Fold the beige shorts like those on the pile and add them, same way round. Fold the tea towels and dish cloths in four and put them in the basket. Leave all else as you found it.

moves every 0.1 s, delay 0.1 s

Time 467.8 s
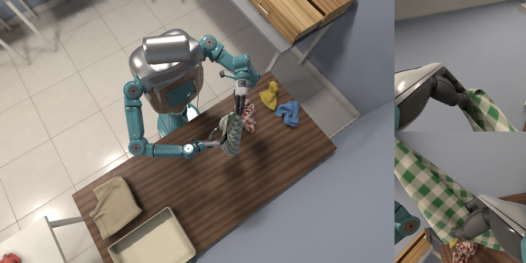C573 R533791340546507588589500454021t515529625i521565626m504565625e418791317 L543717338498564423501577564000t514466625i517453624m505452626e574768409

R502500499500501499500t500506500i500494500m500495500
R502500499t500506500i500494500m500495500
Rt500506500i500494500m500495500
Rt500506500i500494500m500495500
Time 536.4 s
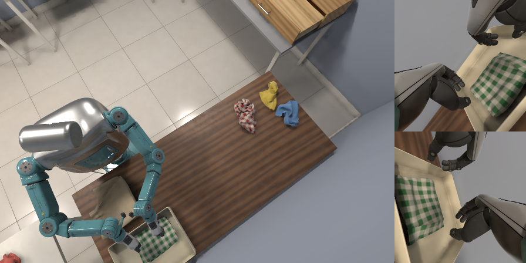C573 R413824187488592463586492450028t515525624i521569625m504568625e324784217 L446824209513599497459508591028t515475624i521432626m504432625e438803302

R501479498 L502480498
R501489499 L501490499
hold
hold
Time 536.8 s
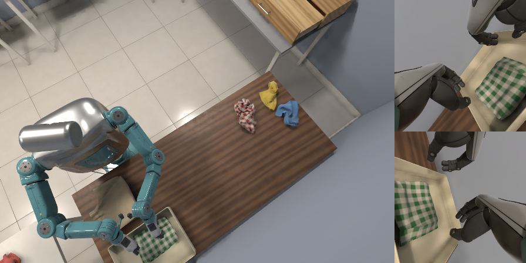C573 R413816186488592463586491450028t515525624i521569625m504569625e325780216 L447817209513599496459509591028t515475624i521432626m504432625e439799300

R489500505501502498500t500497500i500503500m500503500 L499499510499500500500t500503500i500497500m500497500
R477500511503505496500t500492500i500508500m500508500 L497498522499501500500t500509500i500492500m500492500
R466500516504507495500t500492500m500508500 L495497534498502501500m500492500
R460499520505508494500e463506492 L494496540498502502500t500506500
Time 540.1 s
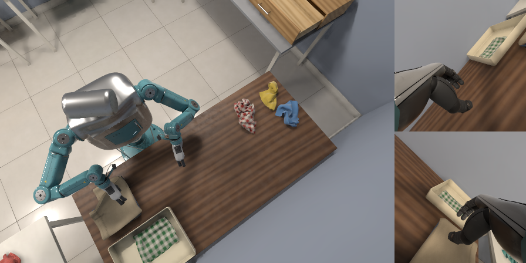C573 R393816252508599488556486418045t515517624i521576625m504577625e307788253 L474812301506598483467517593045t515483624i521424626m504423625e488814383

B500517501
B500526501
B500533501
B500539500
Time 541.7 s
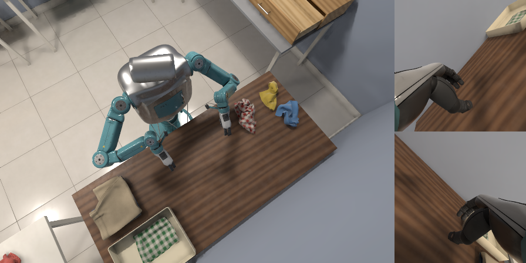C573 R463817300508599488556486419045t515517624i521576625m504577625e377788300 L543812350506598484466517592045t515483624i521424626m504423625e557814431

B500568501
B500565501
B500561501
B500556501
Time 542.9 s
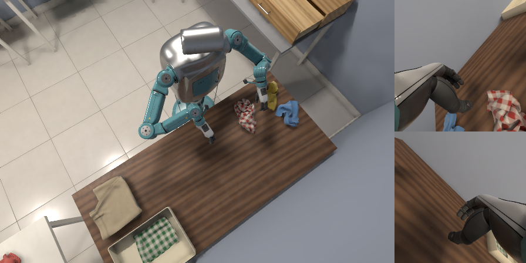C573 R517817338508599488557486419045t515517624i521576625m504577625e431788338 L598812388506598484465517592045t515483624i521424626m504423625e610814470

hold
hold
hold
hold
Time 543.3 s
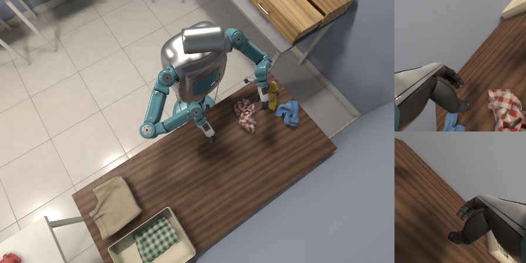C573 R518817338508599488557486419045t515517624i521576625m504577625e432788338 L598812389506598484465517592045t515483624i521424626m504423625e611814471

R503501500499497499500 L502504492504499502500t500498500i500502500m500502500
R505503500498494499500 L504509483508498503500t500496500i500503500
R507505500498491498500 L506515476511497505500t501489499i499507499m500504499
R510506501498490497500 L507520474513497506500t500497500i500502500m500501500
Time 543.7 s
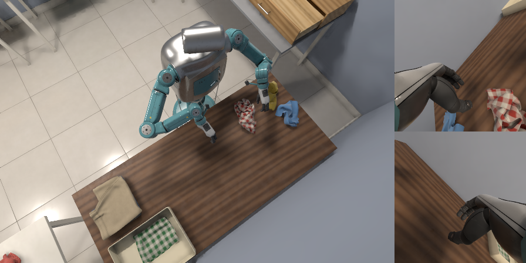C573 R519817338509599487560484422045t515517624i521576625m504577625e432788339 L599813386504599489464511592042t515482624i521425626m504425625e611813466

R511507501498489497500 L506523473514497506500t500501500i500499500
R512507500497488497500 L505524474515496506500
R512507500497488497500 L504526477515496506500
R513507500497488497500 L503528479514496506500
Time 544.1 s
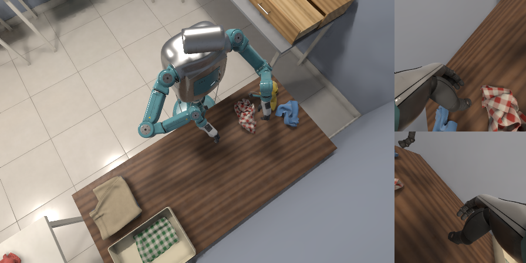C573 R524820339515598486571479433045t515517624i521576625m504577625e429789340 L601823375494599510459489591038t515479624i521427625m504426625e608811452

R513508500497487496500 L502530481513496506500t500501500
R514509500498485495500 L501532483513496506500
R515509500498484495500 L500535484512496506500
R515509500497485495500 L500536486511496506500
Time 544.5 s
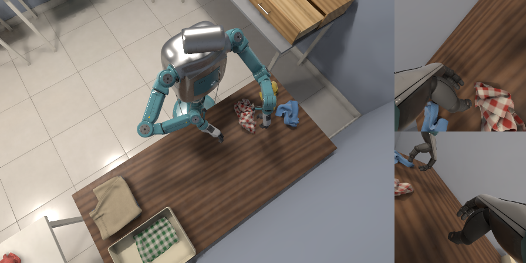C573 R530823339523596486581473449045t515517624i521576625m504577625e427790341 L602835368484594530456466583040t515480624i521426625m504426625e604809441

R512508500498488495500 L500531490509496505500
R509506500499491496500 L499523494507497504500e494494487
R505503500499495498500 L499512496
L500504499501499500500
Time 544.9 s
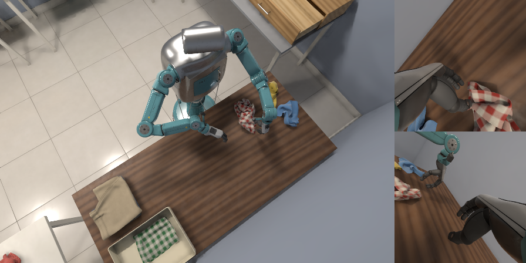C573 R535826339531594488587466465045t515517624i521576625m504577625e426791342 L601848364474587542456451575040t515481624i521426625m504426625e599807433

hold
hold
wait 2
L500500499
hold
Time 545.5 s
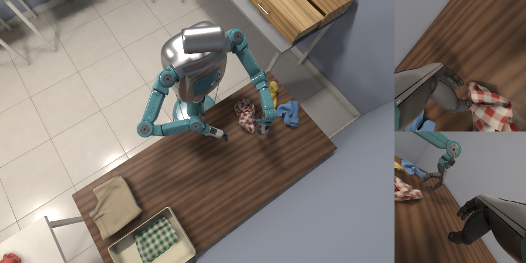C573 R536827339532594488588466467045t515517624i521576625m504577625e426791342 L601849364474587543455450574040t515481624i521426625m504426625e599807433

L500499499
hold
hold
hold
L501500502497503500500t500495500i500505500m500505500
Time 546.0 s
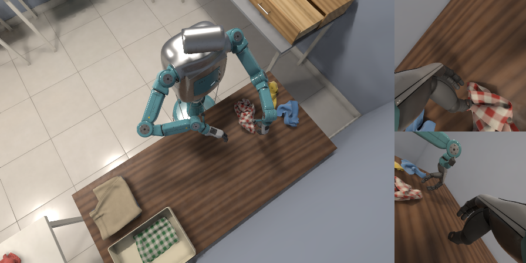C573 R536827339532594488588466466045t515517624i521576625m504577625e426791342 L601849363474587543455450574040t515481624i521426625m504426625e599807432

L503500505494507499500
L504501508492510498500i500505500m500505500
L505501509491511498500t500496500i500504500m500505500
L505501510490512498500i500503500m500503500
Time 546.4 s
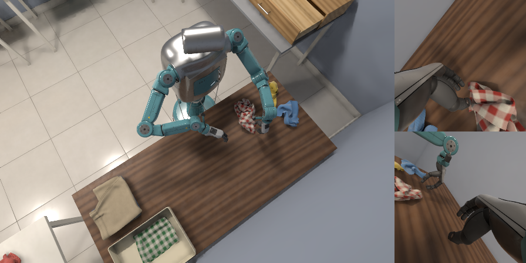C573 R536827339532594488588466467045t515517624i521576625m504577625e426791342 L602849365479590538461456581031t515476624i521431625m504430625e601809437

L506501510490512498500
L506501510490512498500t501489498i500508498m500504499
L506501509490512498500t500499500i500502500m500501500
L505501510490513498500t500492498i500505499m500503499
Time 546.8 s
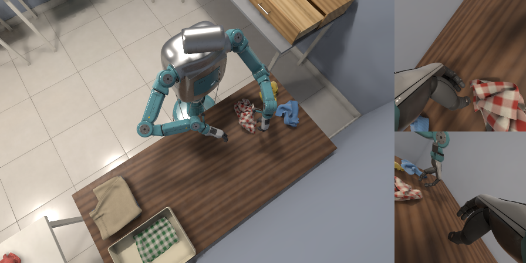C573 R536827339532594488588466467045t515517624i521576625m504577625e426791342 L605849368487595529473468591025t515474624i521434625m504433625e605813448

L505501510490513498500t499504501i500496501m500498500
L506501510490512498500
L506501510490512498500
L506501510489512499500
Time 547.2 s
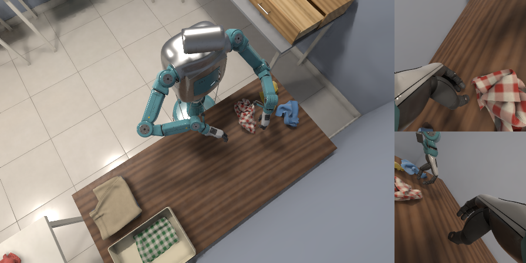C573 R536827339532594488588466467045t515517624i521576625m504577625e426791342 L608850372496599515492485599021t515470624i521435625m504434625e608815459

L506502510490512499500
L505502508492510499500
L503501505494507499500
L502500502497504499500
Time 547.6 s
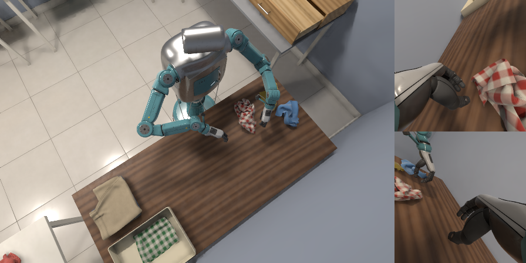C573 R536827339532594488588466467045t515517624i521576625m504577625e426791342 L610850375499600502507498600024t515472624i521434625m504433625e609816469

L501500501
L500500500500500500500
hold
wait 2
L501496503497496500500t500506500i500495500m500495500
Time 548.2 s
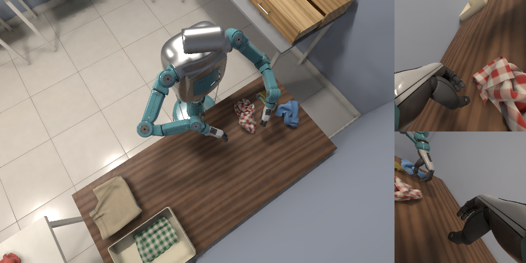C573 R536827339532594488588466466045t515517624i521576625m504577625e426791342 L611850376500600498512502599024t515472624i521434625m504433625e609816471

L502492506494492500500t500509500i500492500m500492500
L503489510492489499500
L503487511490486499500
L503488512489485499500
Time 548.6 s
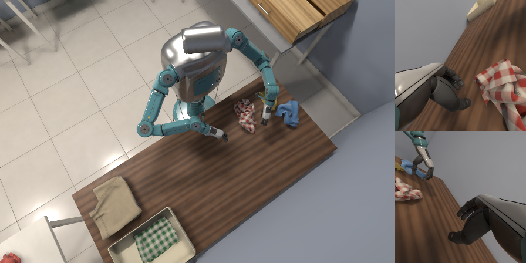C573 R536827339532594488588466467045t515517624i521576625m504577625e426791342 L611847378501600491502509600037t515479624i521427625m504427625e609817476

L502489513489485500500
L503492514489485500500
L503494514489485499500
L502497514489485496500
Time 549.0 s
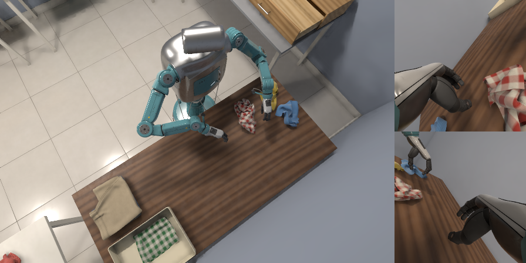C573 R536827339532594488588466467045t515517624i521576625m504577625e426791342 L613843383505597475481525595040t515481624i521426625m504425625e605821488

L502498514490485494500
L502499515490485493500
L502499516490486493500
L501500517490486493500
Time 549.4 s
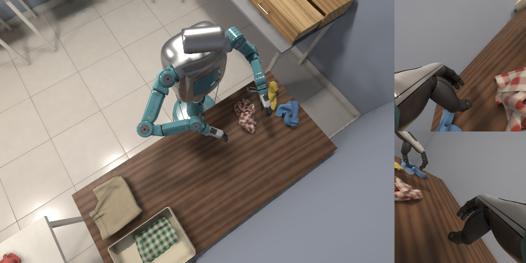C573 R536827339532594488588466466045t515517624i521576625m504577625e426791342 L614841388517592465465539585040t515481624i521426625m504425625e593827497

L502500517490485493500
L502501517491485493500
L502501518491485493500e449513507
L502500519490485493500
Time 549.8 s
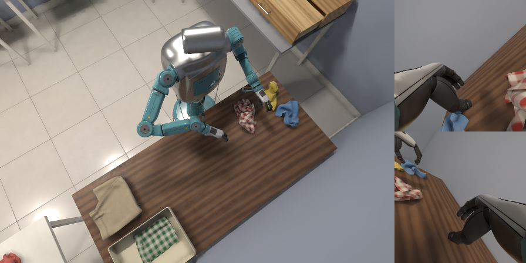C573 R536827339532594488588466466045t515517624i521576625m504577625e426791342 L615841396535583456452556567040t515481624i521426625m504425625e574835502

L502500519490485493500
L502501515493488495500e451503496
L501502511495491496500e468500497
L501501506e484500498
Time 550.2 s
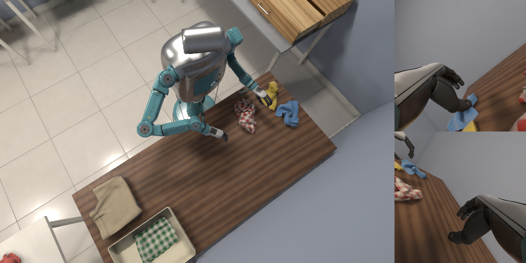C573 R536827339532594488588466467045t515517624i521576625m504577625e426791342 L617840403550574454446568550040t515481624i521426625m504425625e552838503

Le494501499
hold
hold
B499496500
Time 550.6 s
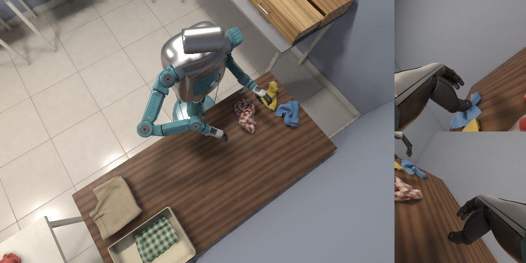C573 R536827339532594488588466466045t515517624i521576625m504577625e427791342 L617841405554571455445571545040t515481624i521426625m504425625e548838503

B495486499
B489472497
B484459495
B481450495
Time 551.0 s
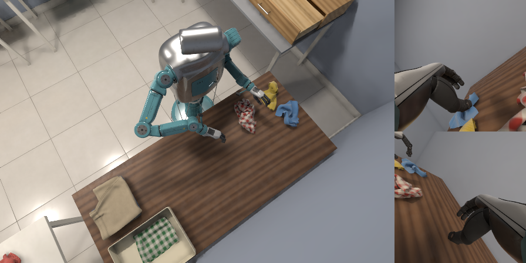C573 R530827337532594487588466466045t515517624i521576625m504577625e420791340 L612841403554571455445570545040t515481624i521426625m504425625e542838501

B479447495
B479448495
B482453495
B486463496
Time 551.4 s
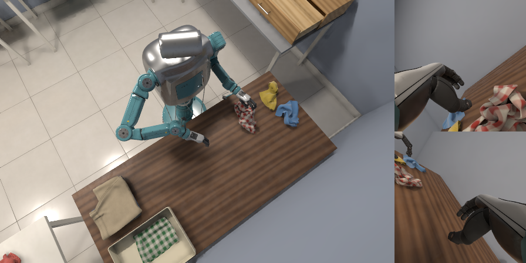C573 R504827331532594487587466465045t515517624i521576625m504577625e395791336 L587841395554571454446571546040t515481624i521426625m504425625e519838494

B491476497
hold
hold
hold
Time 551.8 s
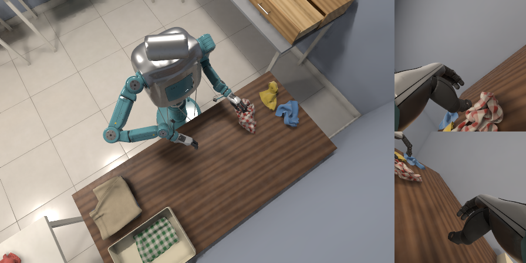C573 R490827327532594487587465464045t515517624i521576625m504577625e382791334 L574840391553571454447571547040t515481624i521426625m504425625e507838491

hold
hold
hold
hold
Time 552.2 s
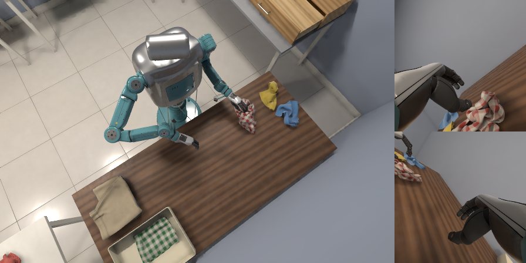C573 R492827327532594487587466464045t515517624i521576625m504577625e383791334 L575840391553571454447571547040t515481624i521426625m504425625e508838491

L501503499
L501506498e504500500
L502509496e506500500
L503511496e506501498
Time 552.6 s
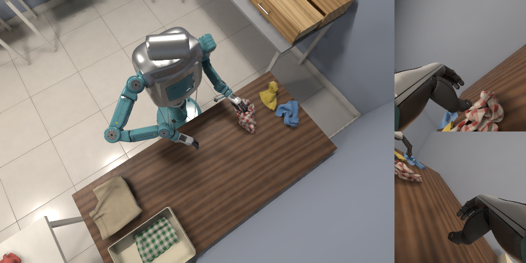C573 R492827327532594487587466464045t515517624i521576625m504577625e382791334 L575842391553571454447570547040t515481624i521426625m504425625e509838491

L504512495e504501497
L503512495e504501497
L503512495e505501497
L504512495e506502497
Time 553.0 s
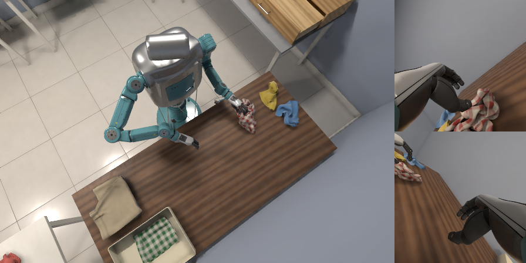C573 R492827327532594487587466464045t515517624i521576625m504577625e382791334 L577847389553571454447571547040t515481624i521426625m504425625e511838490

L505512495e508501497
L505513496e510500498
L505513496e509500498
L505512495e508501496
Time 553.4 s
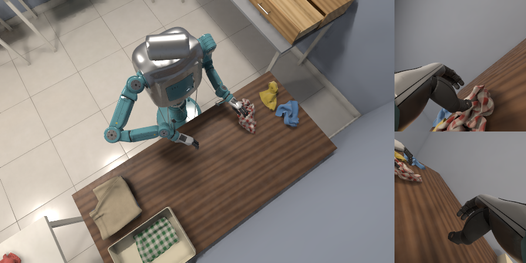C573 R492827327532594487587466464045t515517624i521576625m504577625e382791334 L578852387553571454447571547040t515481624i521426625m504425625e514838489

L505508494e507502495
L507503494e507502494
L509500493e509502492
L509500492e510501492
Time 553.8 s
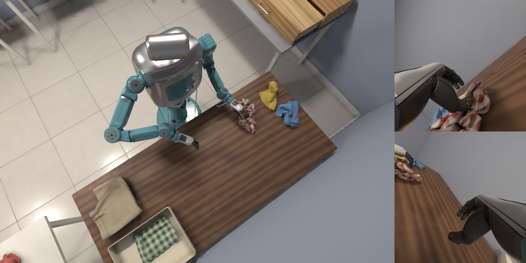C573 R492827327532594487587466464045t515517624i521576625m504577625e382791334 L581855384553571454447571547040t515481624i521426625m504425625e517839487

L508500493e509501493
L506499495e506501494
L504499497e503500496
Le502500499
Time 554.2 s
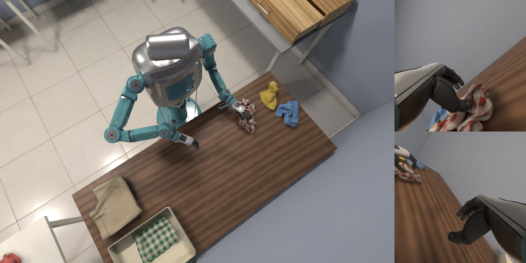C573 R492827327532594487587466464045t515517624i521576625m504577625e382791334 L584855382553571454447571547040t515481624i521426625m504425625e520840484

hold
hold
hold
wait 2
L501501501
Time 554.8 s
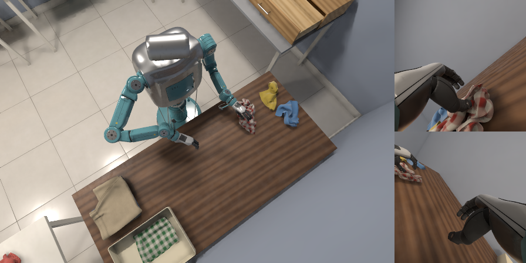C573 R492827328532594487587466464045t515517624i521576625m504577625e382791334 L585855381553571454447571547040t515481624i521426625m504425625e521840484

hold
hold
hold
L501499499
L503499498
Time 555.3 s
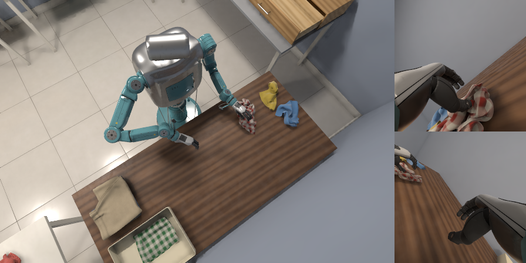C573 R492827327532594487587466464045t515517624i521576625m504577625e382791334 L585855382553571454446570547040t515481624i521426625m504425625e521840484

L504499497
L505499497500499500500
L506498497
L506498497
